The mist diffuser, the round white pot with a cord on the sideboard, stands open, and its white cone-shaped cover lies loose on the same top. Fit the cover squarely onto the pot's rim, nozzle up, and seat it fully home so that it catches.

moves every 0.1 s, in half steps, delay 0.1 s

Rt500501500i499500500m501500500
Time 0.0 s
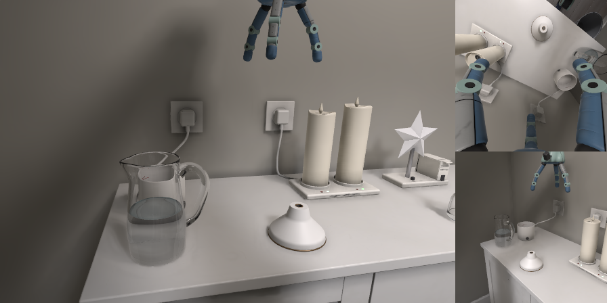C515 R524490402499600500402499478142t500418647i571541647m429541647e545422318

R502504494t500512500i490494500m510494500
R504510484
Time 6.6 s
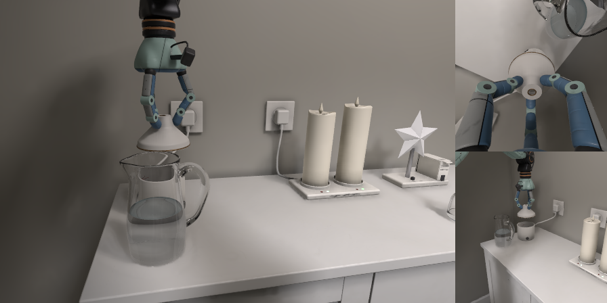C515 R467523397500600500402500478034t500476646i523512646m478512647e517443328

Ri485494494m515494494
hold
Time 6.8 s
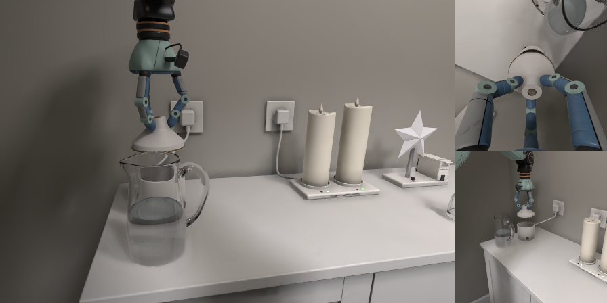C515 R466524397500600500402500478034t500476646i523512646m478512647e516443329

hold
R500500500
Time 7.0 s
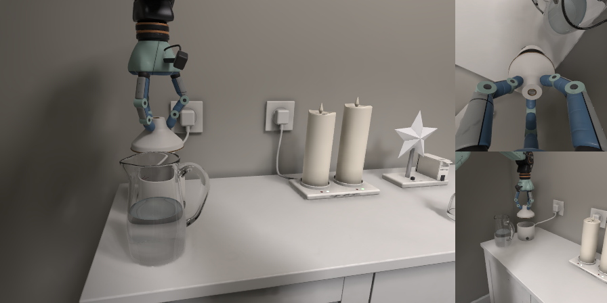C515 R466524397500600500402500478034t500476646i522513646m478513647e516443328

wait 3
R501508498
R501518498
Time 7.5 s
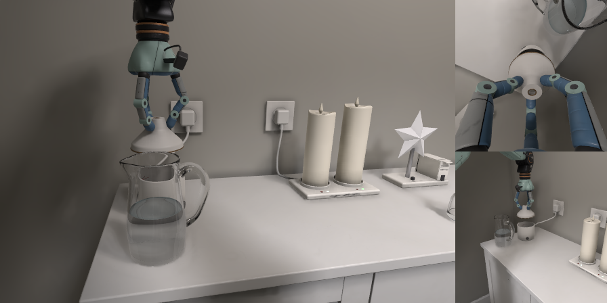C515 R466524397500600500402500478034t500476646i522513646m478513647e516443328

R501530498498500499500
R503536500
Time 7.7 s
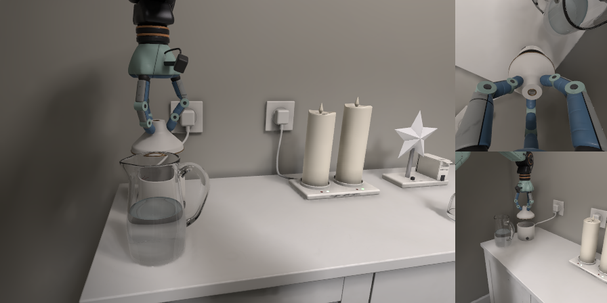C515 R466527397500600499402500478034t500476646i522513646m478513647e516444329

R500538500
R500536500
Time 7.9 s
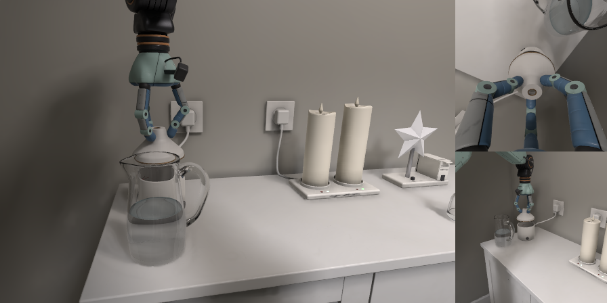C515 R466532397501600499402500479034t500476646i522513646m478513647e515445330

R501528498
R501518498
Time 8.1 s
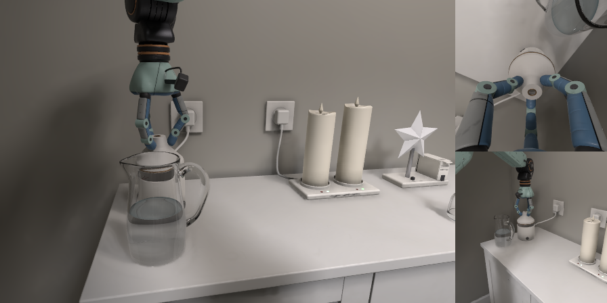C515 R466535397501600499402500479034t500476646i522513646m478513647e515446330

R500512500
R500510500
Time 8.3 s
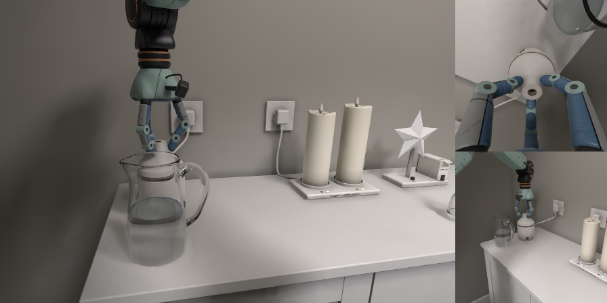C515 R466536397501600499402500479034t500476646i522513646m478513647e515447331

R500510500
R500512500
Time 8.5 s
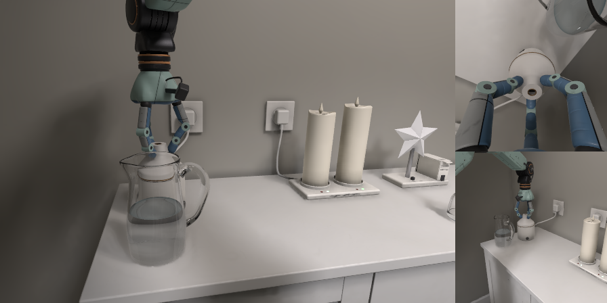C515 R466537397500600499402500479034t500477646i523513646m478513646e515447331

R500514500
R500516500
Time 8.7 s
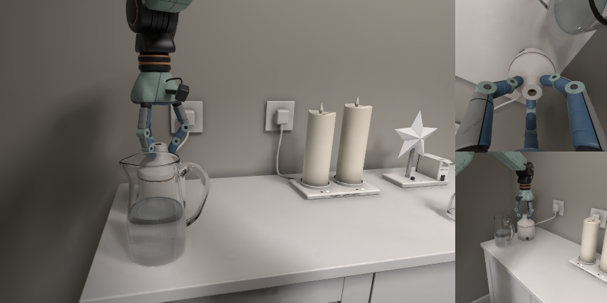C515 R466537397500600500402500479034t500476646i523513646m478513646e515447331

hold
hold
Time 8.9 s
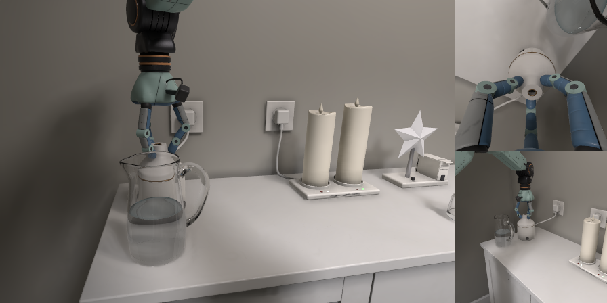C515 R466537397500600500402500479034t500477646i523513646m478513646e515447331

R498512499
R498508499t500507497i489495496m512496496
Rt500502499i496498499m504498499
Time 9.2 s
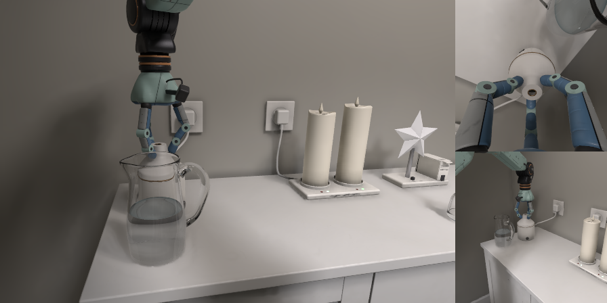C515 R466537397500600500402500479034t500476646i523513646m478513646e515447331

Rt500499500i501501500m499501500
Rt500497500i503502500m497502500
Rt500495500i504503500m496503500
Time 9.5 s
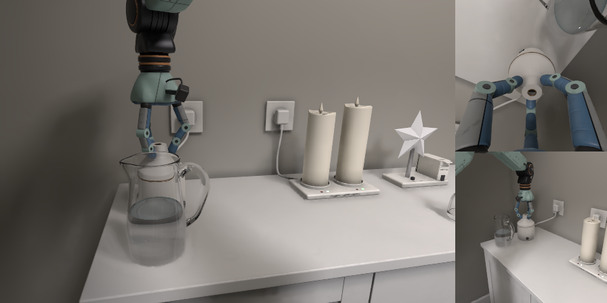C515 R466537397500600500402500479037t500475646i524513646m476513646e515447331

Rt500492500i506504500m495504500
Rt500492500m495504500
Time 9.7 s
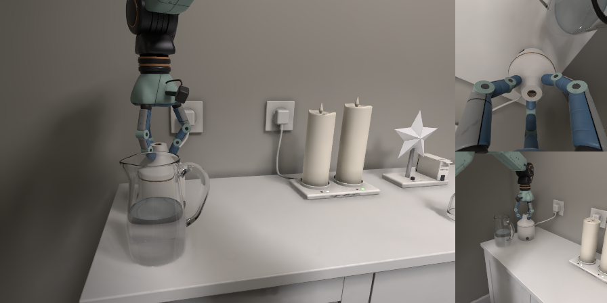C515 R466538397501600499402500479043t500472646i526515646m474515646e515447331

Rt500496500i502501500m498501500
hold
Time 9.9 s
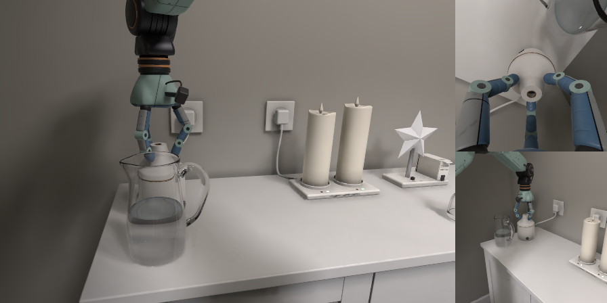C515 R466538396501600499402500479052t500466646i530517646m471517646e515447331

R500494500t500501500i499500500
R500484500
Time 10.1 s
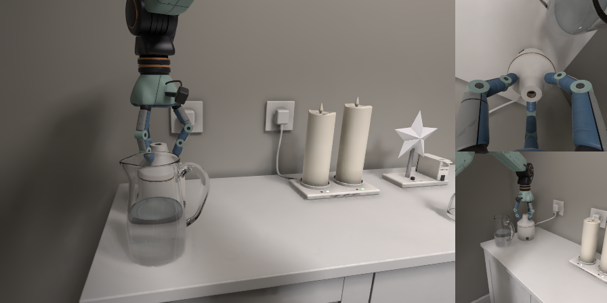C515 R466538396501600499402500479052t500466646i530517646m471517646e515447331

R501470498
R504458495t500493500i506503500m494503500
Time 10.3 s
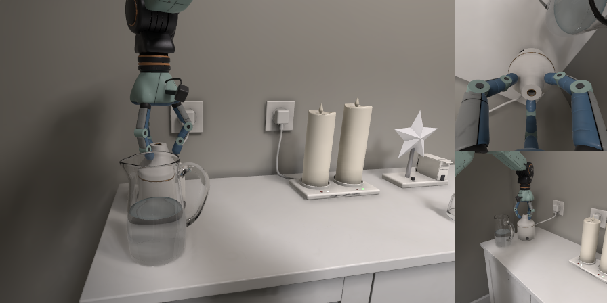C515 R466535396501600499402500479051t500467646i529517646m471517646e515446330

R509442491t500488500i510506500m490506500
R513432485
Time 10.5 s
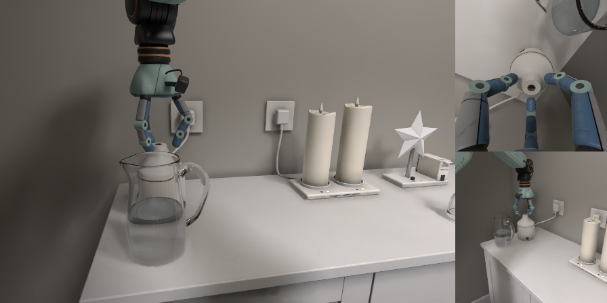C515 R467531396500600499402500479057t500463646i532518646m469518647e516443328

R520430472
R526434464
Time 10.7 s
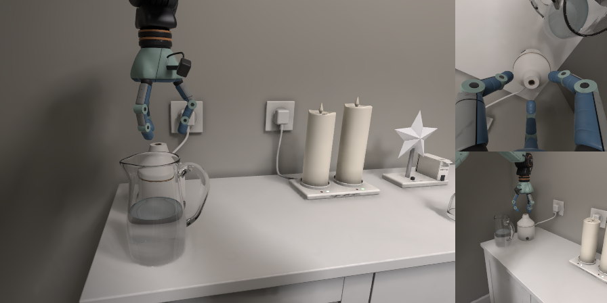C515 R468523394500600500402500478071t500456646i538522646m463522646e519438325

R527448463
R525464466
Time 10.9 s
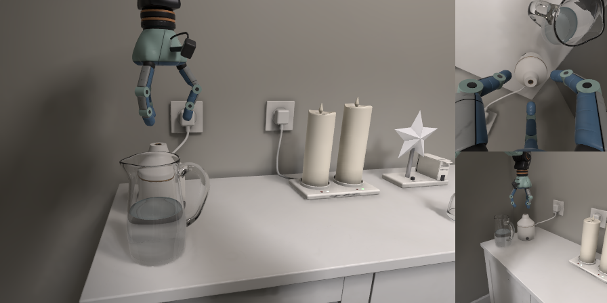C515 R472515388500600500402500479074t500455646i539522646m461522646e522432321

R520478475
R513488485
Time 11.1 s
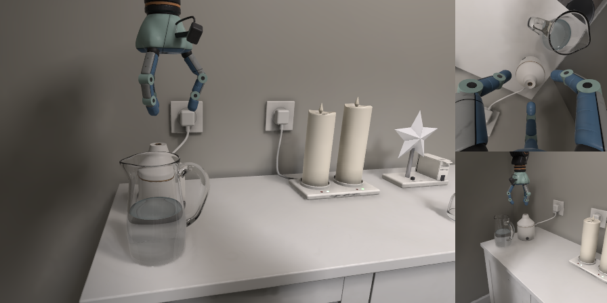C515 R474513386500600500402500479074t500455646i539522646m461522646e525429318

hold
hold
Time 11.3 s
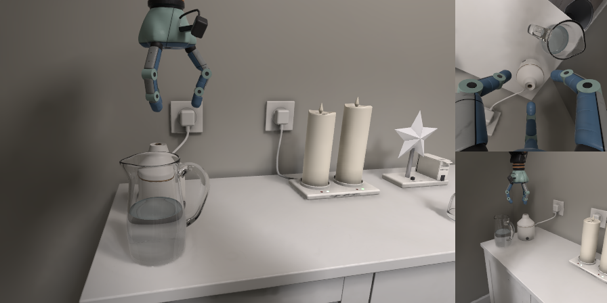C515 R475512385500600500402500479074t500455646i539522646m461522646e525428317

R500500500
hold
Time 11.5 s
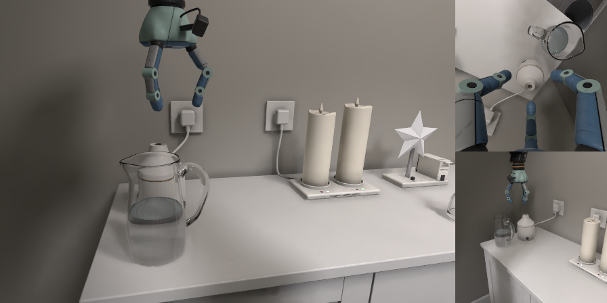C515 R475512385500600499402500479074t500455646i539522646m461522646e525428318

hold
hold
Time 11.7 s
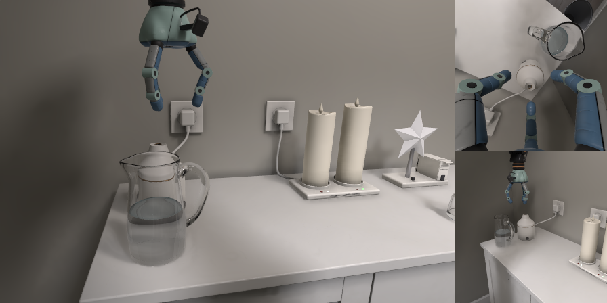C515 R475512385500600499402500478074t500455646i539522646m461522646e525428318

hold
hold
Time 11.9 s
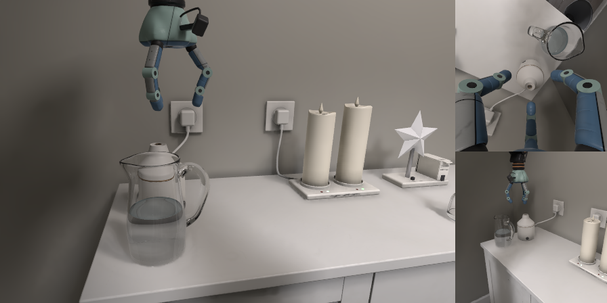C515 R475512385501600499402500478074t500455646i539522646m461522646e525428318

hold
hold
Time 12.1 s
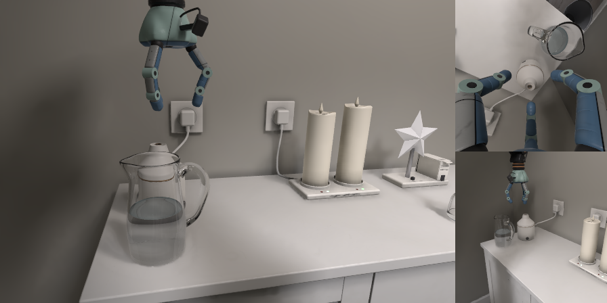C515 R475512385501600499402500478074t500455646i539522646m461522646e525428318

hold
hold
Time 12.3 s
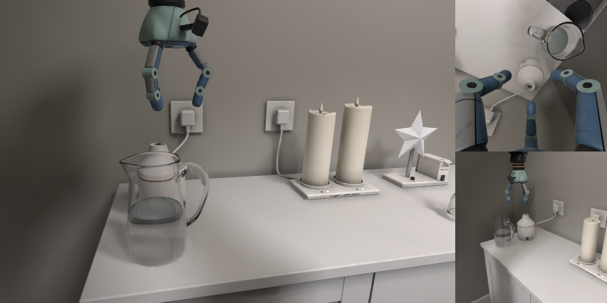C515 R475512385501600499402500478074t500455646i539522646m461522646e525428318

done
